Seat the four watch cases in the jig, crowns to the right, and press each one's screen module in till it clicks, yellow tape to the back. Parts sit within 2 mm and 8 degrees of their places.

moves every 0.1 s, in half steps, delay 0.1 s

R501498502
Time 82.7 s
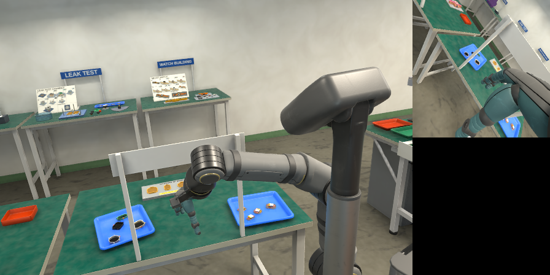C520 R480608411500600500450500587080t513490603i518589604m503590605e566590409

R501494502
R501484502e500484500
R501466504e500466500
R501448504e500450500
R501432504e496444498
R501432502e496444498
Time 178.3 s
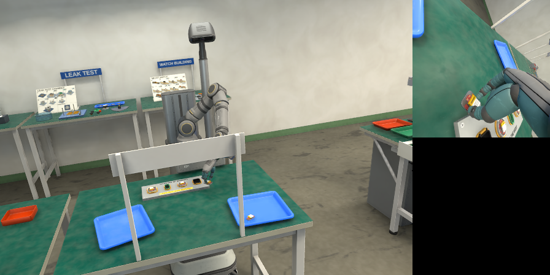C520 R487676590488598513428500430008t513523604i513551605m505537559e509584669

R425520589501582502500
R445520565503560500500
R466514540503536500500t501504499i500498500m500500499
R484508518503518500500
hold
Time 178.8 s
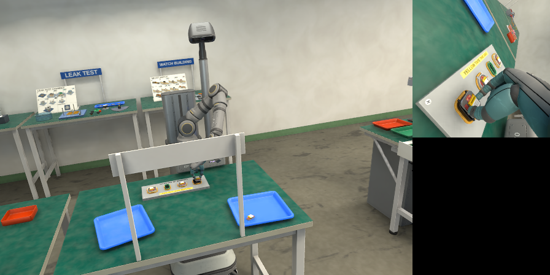C520 R474679607495598518403500474008t513523604i513551605m505537559e511585670

Ri501496499
hold
hold
hold
hold
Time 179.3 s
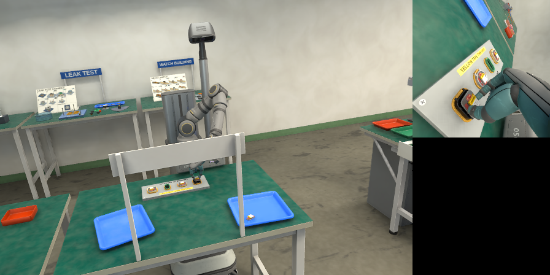C520 R473679608496598519403500477007t513524604i513551606m505537558e511585669

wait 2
R496504498501498502500
R496510498503498503500
R496514498
R497516500503498503500
R497514500
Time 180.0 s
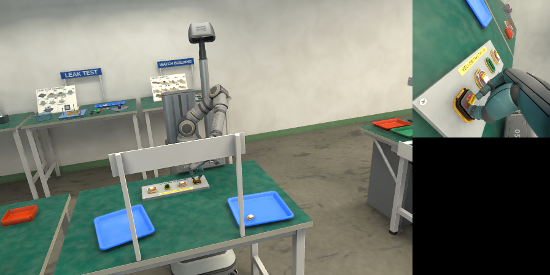C520 R473681608494598520403499476007t513524604i513551606m505537558e512586668

R499512498
R499506498500500500500
hold
R499502498
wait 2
R499500498t501501500i500498500
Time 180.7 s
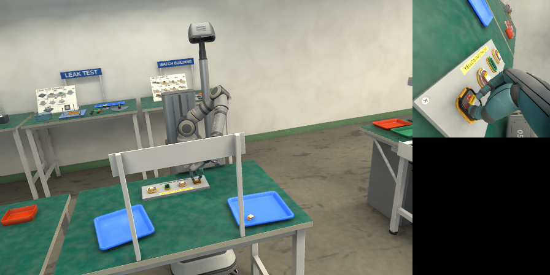C520 R473683608493598520403498476007t513524604i513551605m505537558e513588668

Rt500499500i500501500
hold
Rt500498500i500502500
R499498498t500497500i500503500
R499496498t500496500i500504500
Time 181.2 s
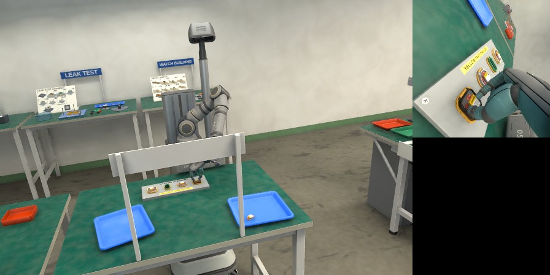C520 R473682608493598520403498476007t513524604i514552605m505537558e513587668

R499488498t500490501i499512500m500500502
R501480494500496500500t500489501i499513500
R515468477500484500500i499510500
R534462452500468500500t500499500i500502500m500500503
R559468417500446500500t500503500i500498500
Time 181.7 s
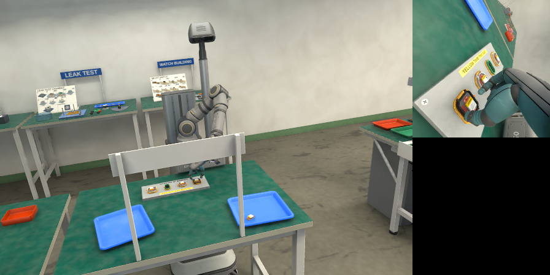C520 R474679606493598520404498472025t513513605i513565605m505537560e512586669

R579480390499426498500
R592492372499414498500
R597498365499408498500
R599500364499406498500
R599500364499406498500
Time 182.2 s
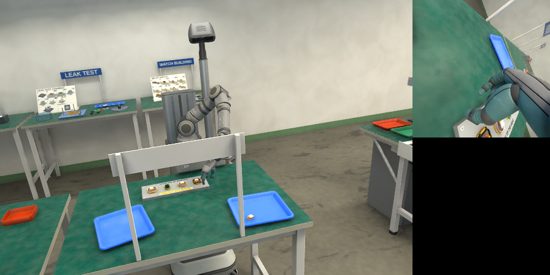C520 R490676584484598514430499428020t513517605i513562605m505536562e511586665

R599500364499406498500
R599500364499406498500
R597500363499404498500
R597500363499404496500
R597506363499404496500
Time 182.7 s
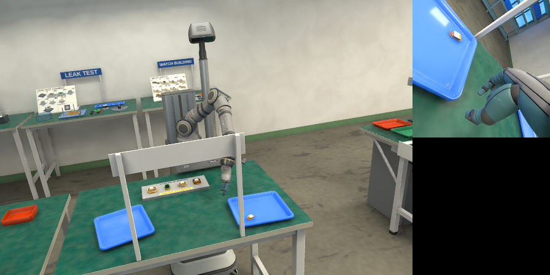C520 R509676557479598503488500401020t513517605i513562605m505536562e508588650

R596514364499406496500
R593528366499408496500
R586536374499414496500
R562532399499434496500
R538522429498456494500
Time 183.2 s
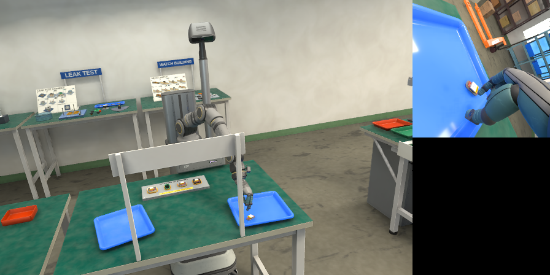C520 R529681531482598491549501413020t513517605i513562605m505536562e494598624

R517512461499476496500
hold
hold
R500500500499500498500
hold
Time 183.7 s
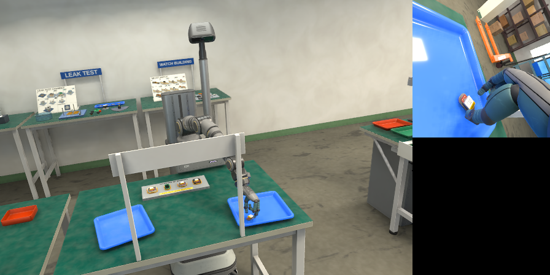C520 R532683524485598488561500421020t513517605i513562605m505536562e488611615

hold
hold
R498510501t500505500i500495500
R498520501
R498520501t500505500i500495500
Rt500505500i500495500
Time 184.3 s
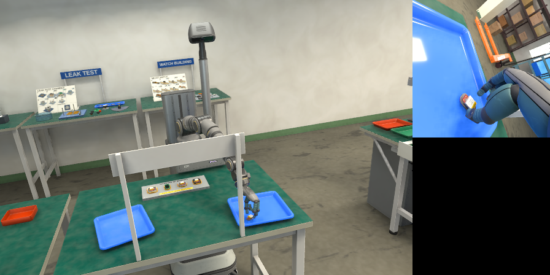C520 R532685524485598488561499421015t513520605i513559605m505536562e488611615

Rt500505500i500495500
Rt500505500i500495500
Rt499505500i500495500
Rt500501500i500498500
Rt500504499i500496499m500500499
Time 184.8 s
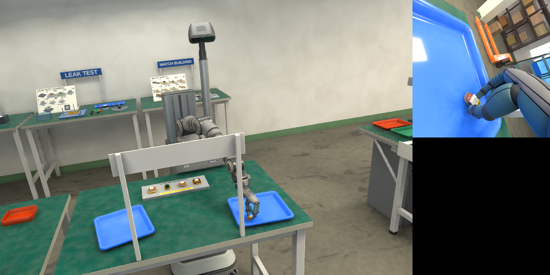C520 R532686524485598488561499421007t513525605i513554606m505536562e488612614

Rm500500498
Rt501506498i501494498m500500497
hold
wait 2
R497500500t500506499i501495499m500500498
hold
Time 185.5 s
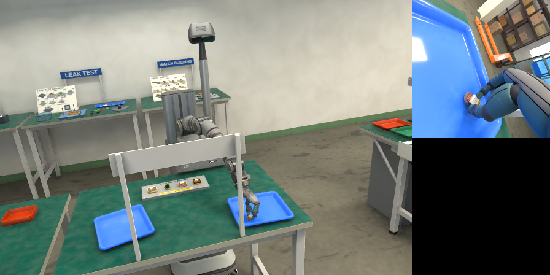C520 R532686524485598488561500421006t513526605i513552605m505537559e488612614

hold
R498500501
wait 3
R498492501
R494480502500498500500
R478458515500492500500
R455440531500486500500
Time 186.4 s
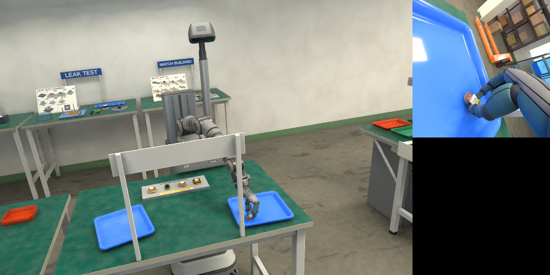C520 R532685524485598488561500421006t513526605i513553606m505537558e488611615

R424442556502476499500
R398456577502468499500
R379476592502460499500
R374488599500458500500
R371496601500456500500
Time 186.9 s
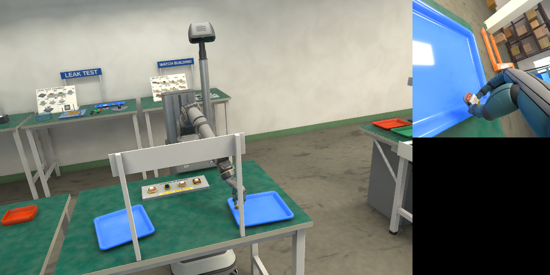C520 R518677535488598486573499431006t513526605i513553606m505537558e472592619

R373496600500456500500
R370498600501456502500
R370496600500456500500
R370498600500456500500
R370498600502454499500
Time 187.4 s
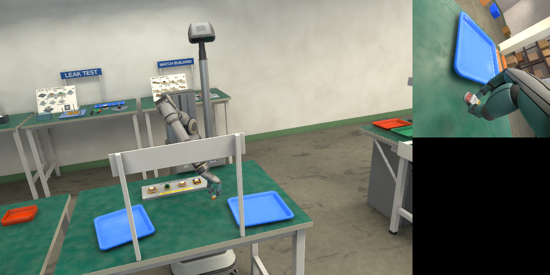C520 R493676555492598482590500456006t513526605i513553606m505537558e440586628

R371498598502456499500
R370498597502456499500
R368500598502456499500
R368500598502456499500t501505499
R368502598501456502500
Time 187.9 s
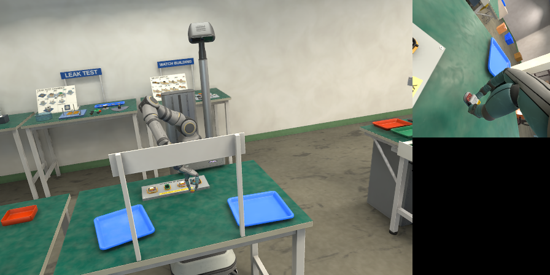C520 R470676573497598481598499481006t513526605i513553606m505537558e416589647

R370504597501456502500
R376512595501458502500
R384518588502462499500
R409520568502470499500
R438518545502480499500
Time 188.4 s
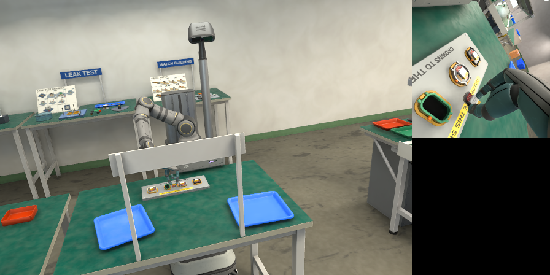C520 R445677592502598480599500511006t513526605i513553606m505537558e407594665

R468512524
R486506508501494502500
hold
hold
hold
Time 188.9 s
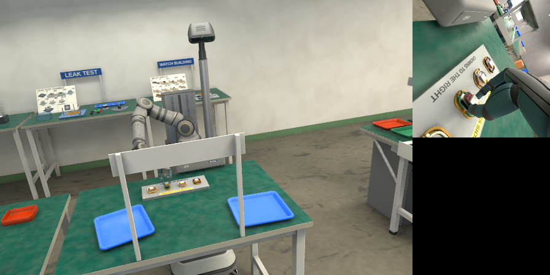C520 R435680600505598481597500523006t513526605i513553606m505537558e406596668

hold
hold
R502500499
R503500497
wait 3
R500504500
R498508501
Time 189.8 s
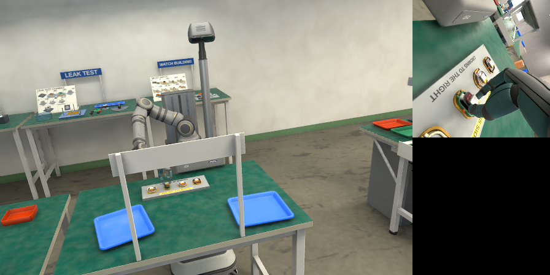C520 R435680600505598481597500523006t513526605i513553606m505537558e406596668

R498512501
R499514498
R500512497
R500510497
hold
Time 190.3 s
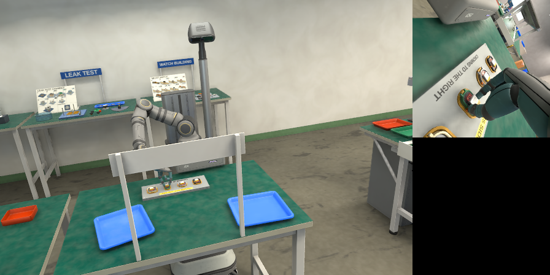C520 R435682600505598481597500523006t513526605i513553606m505537558e405597667

hold
hold
R500500500t501503499i500497499
Rt501500500i501500500
Rt500499500i500501500
Rt500498500i500502500
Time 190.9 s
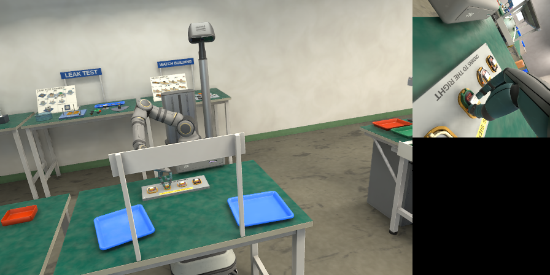C520 R435682600505598481597500523007t513525605i513553606m505537558e405597667

R502498499t500497500i500503500
R502496499t500497500i500503500
R502488499t500494500i500505500m500500502
R500482500t499497500i499503500m500499503
R500482500
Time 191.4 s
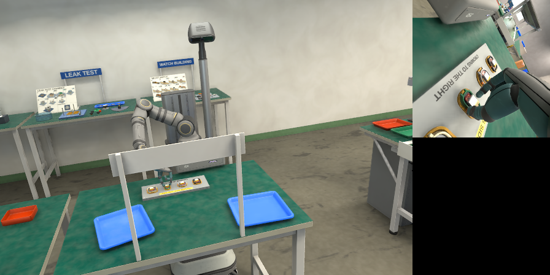C520 R435682600505598481597500523012t513522605i513557606m505537558e405597667

Rm500500503
hold
hold
Rt500501500i500499500
hold
R496500495t500507500i500494500
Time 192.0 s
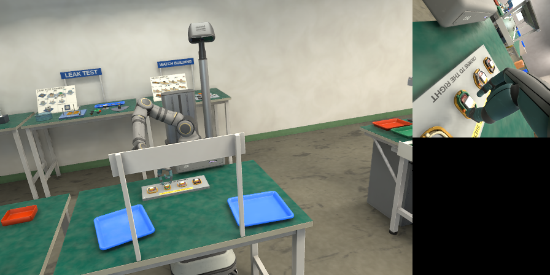C520 R435680600505598481597500523014t512520605i513558606m505536562e406596668

R488498494503500500500i500494500
R470496488510500502500t500506500i500494500
R444494481517500505500t500506500i501493500
R423494475523500507500t500506500i501493500
R413496472526500507500t500506500i501493500
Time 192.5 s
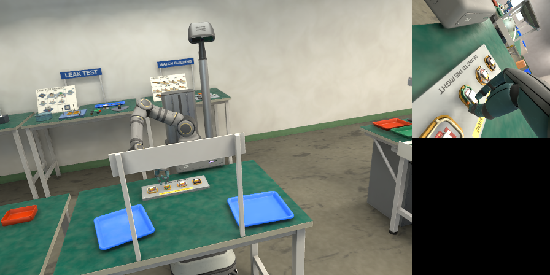C520 R431679599504599485597500523004t513527605i513552606m505536562e406596666

R423502475523500507500t500506499i501493499
R447508481517500505500i500496499
R468514489510500502500t501506498i501494498m500500499
R486520496t501509497i502492497m500500497
R496524498t501505498i501495498
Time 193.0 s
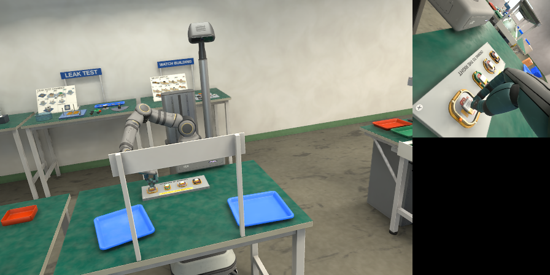C520 R417680595501600500597499523000t513534604i514544605m505536562e405601656

R499526498t500503499i500496499m500500497
R500528500t500505498i500495498m500500498
R500530497t501508497i501492497m500500497
R500530497t501507498
Rm500500497
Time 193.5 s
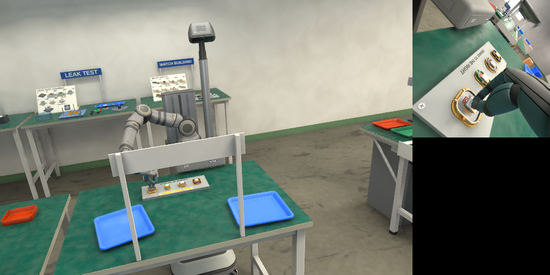C520 R417681595501600500597499523000t512535604i514542605m506536557e405602655

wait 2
R499518498m500501498
R499508498
R504494499
R517482502
R553480511m500500499
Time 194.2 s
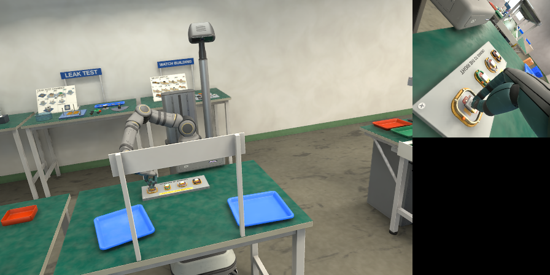C520 R417681595500600500597500523000t512535604i514543605m506537553e405602655

R589482521
R605494526
R596502523
R564512515
R533520509
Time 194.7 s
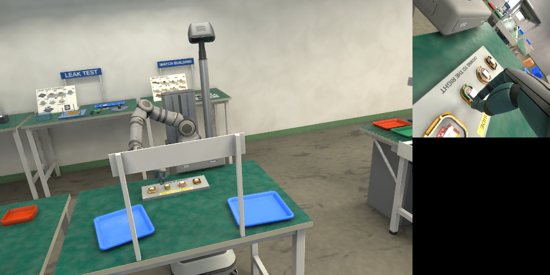C520 R430679598500600500597500523000t512535604i514543605m506537553e408595658

R513526503
R503528500500500500500t501503499i501497499m500500501
R502526499m500500502
R499528498t501507498i501493498m500500503
R499528498t501508497i501493497m500500501
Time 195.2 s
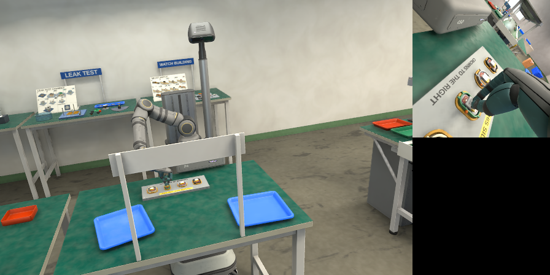C520 R436681600500600499597500523000t512535604i514542605m506537553e408595658

Rm500500499
Ri501493497
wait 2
R499516498
R499506498e494508505
R506492501
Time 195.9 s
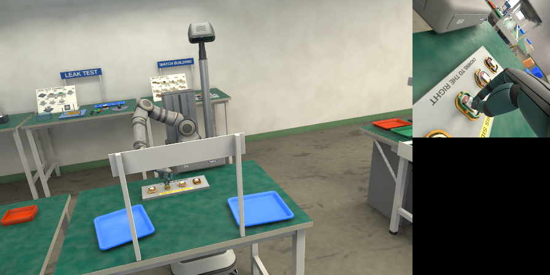C520 R436681600500600500597500523000t512534604i514542605m506537553e408595657

R517482505
R553480511m500501499
R588484519
R603494522
R594502522
